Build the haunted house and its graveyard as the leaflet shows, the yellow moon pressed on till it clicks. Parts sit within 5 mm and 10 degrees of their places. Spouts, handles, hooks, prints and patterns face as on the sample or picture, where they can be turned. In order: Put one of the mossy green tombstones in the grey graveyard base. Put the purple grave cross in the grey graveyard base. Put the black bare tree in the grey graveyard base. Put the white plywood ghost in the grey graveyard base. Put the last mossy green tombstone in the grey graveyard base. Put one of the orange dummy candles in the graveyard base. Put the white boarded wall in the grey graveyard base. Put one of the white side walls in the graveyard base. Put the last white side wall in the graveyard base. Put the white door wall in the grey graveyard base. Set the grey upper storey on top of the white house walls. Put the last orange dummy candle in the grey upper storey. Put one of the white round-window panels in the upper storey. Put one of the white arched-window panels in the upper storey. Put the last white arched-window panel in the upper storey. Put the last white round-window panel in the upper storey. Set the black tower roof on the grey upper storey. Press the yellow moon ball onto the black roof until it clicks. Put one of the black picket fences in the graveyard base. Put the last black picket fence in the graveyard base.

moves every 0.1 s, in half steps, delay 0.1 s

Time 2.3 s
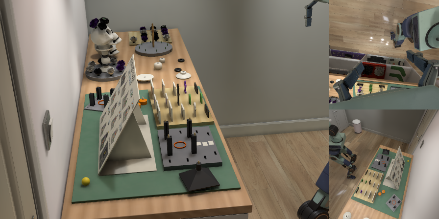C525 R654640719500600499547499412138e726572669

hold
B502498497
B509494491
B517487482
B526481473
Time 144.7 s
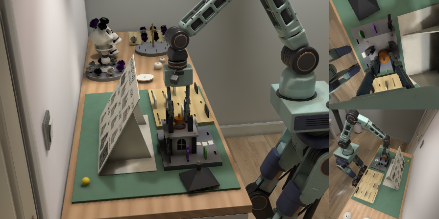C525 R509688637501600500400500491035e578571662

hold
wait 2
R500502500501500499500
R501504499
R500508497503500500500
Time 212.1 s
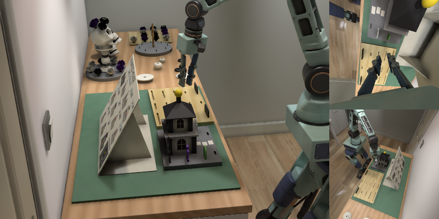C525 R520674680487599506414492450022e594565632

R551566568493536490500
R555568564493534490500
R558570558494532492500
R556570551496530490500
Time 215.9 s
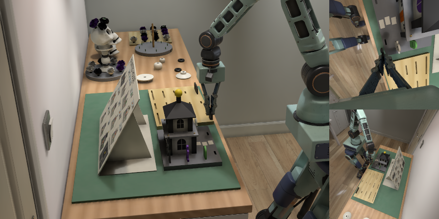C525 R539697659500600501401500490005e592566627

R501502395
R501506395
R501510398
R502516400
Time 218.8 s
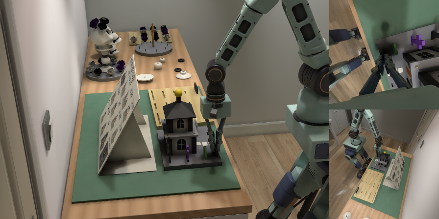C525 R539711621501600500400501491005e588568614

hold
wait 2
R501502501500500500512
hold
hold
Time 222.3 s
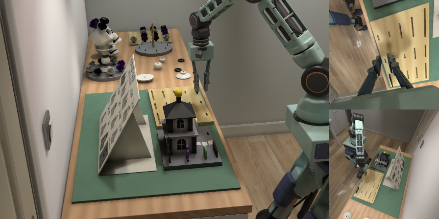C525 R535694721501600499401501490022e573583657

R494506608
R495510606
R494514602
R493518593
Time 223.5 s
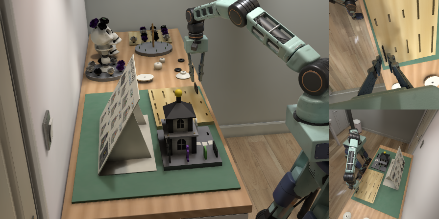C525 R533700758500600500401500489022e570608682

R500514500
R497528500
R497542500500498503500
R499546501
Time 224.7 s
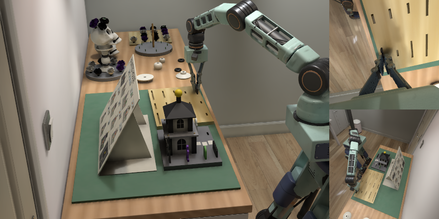C525 R532711758499600500401499488005e569612683

hold
R500488500
R501476499
R501464493
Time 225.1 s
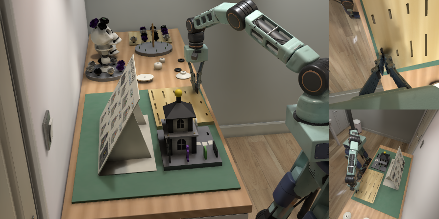C525 R532709758499600500401499488005e569611683

R501458482
R502460452
R504466424
R504476407
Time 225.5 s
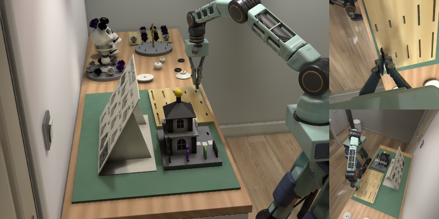C525 R533700746499600501401499488005e570599674

R505482399
R505488397499502499500
R505490397
R506492398
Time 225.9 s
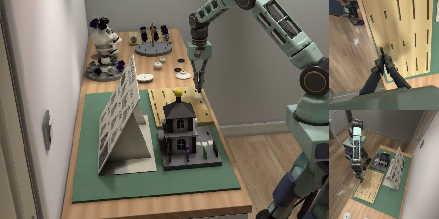C525 R534698726499600501401499489005e573585659

R506496398
R504498395
R504498395
R505500397499502499500
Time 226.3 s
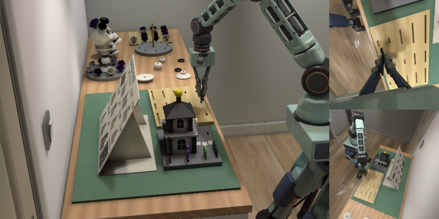C525 R535697700499600501401499489005e578576645

R505502397
R505504397
R504508398
R504510398
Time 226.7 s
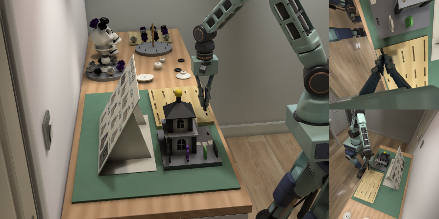C525 R536698678500600501400500490005e584570634

R505514397499502499500
R505520405
R503524419
R502524446
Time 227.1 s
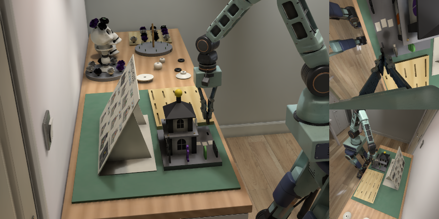C525 R536702661500600501400500491005e586568627

R502520472
R501512490
hold
hold
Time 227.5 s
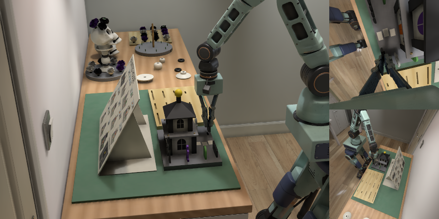C525 R537705657500600500400500491005e585568626

R499502501
R497504500
R499508499
R499510499499500501500
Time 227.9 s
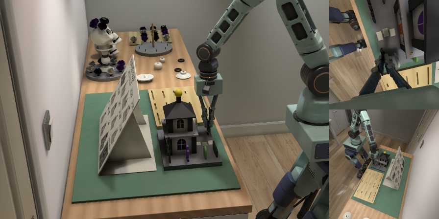C525 R536706657500600500400500491005e584569626

R499510499
R500510500
R500510500
R500510500
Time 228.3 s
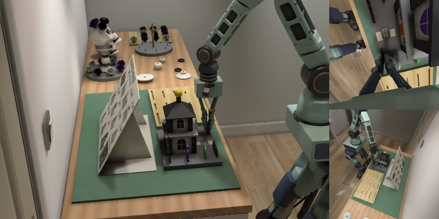C525 R536708657500600500400500491005e583570627

R500510500
R500510500
R500510500
R500512500
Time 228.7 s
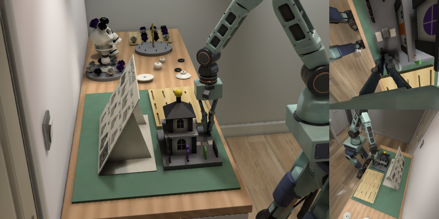C525 R536710657500600500400500491005e581571627

R500512500
R500512500
R500516500
R500520500
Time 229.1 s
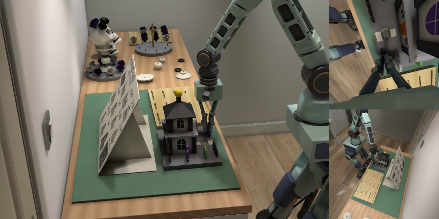C525 R536711657499600500400499491005e581571627

R499502501
hold
hold
hold
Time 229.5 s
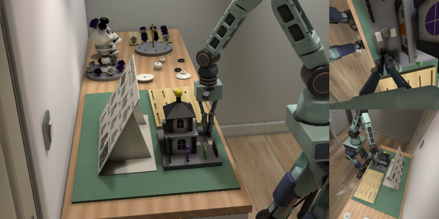C525 R536711657500600500400500491005e581571627

hold
hold
R500502500500500500512
hold
hold
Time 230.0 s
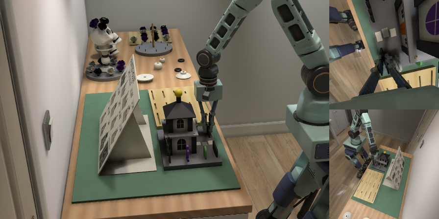C525 R536711657500600500400500491018e581571627

hold
R500496500
R500484500
R500470500
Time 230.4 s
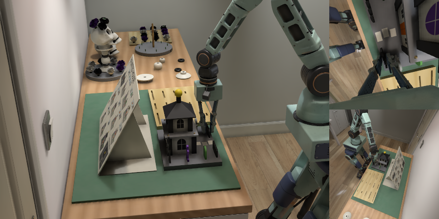C525 R536709657500600500400500491018e582570627

R503446494
R507424490
R514408477
R519404466
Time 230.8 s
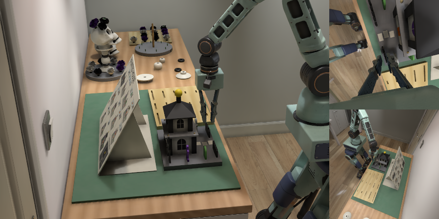C525 R538692653499600500400499491018e595564625

R523402459
R526404456499502499540
R527410454499502499540
R526424456499500499540
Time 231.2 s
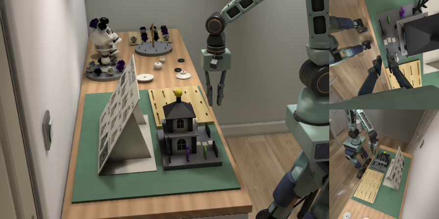C525 R543674645499600500400499492028e617560625

R519454466500500497532
R511484477
R503498489
R501500496
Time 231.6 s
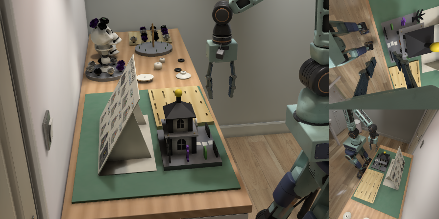C525 R546667640500600500400500492060e624559626

hold
hold
hold
hold
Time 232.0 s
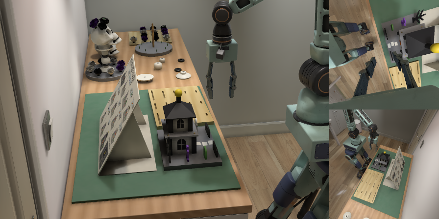C525 R546668639500600500400500492060e624559626

hold
hold
hold
hold
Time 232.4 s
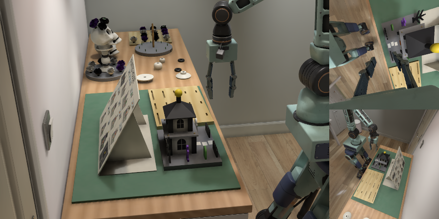C525 R546668639500600500400500492060e624559626

done
